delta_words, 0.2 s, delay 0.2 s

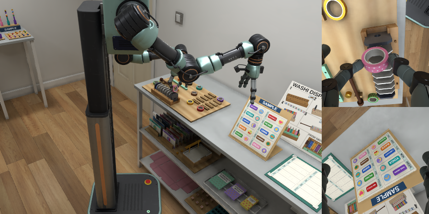R 425 637 1126, 0 100 0, -5 0 100, 126, tips 0 -75 146, 12 74 147, -12 74 147. L 120 819 1491, -6 99 11, -90 0 -44, 57, tips 0 27 151, 12 -71 147, -12 -24 150. Base. Camera 943, 2 55 84, 100 -4 0

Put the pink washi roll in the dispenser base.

R right 0 L left 6 near 2 tipaway 0 close 15t500495499m501508499 B500500500
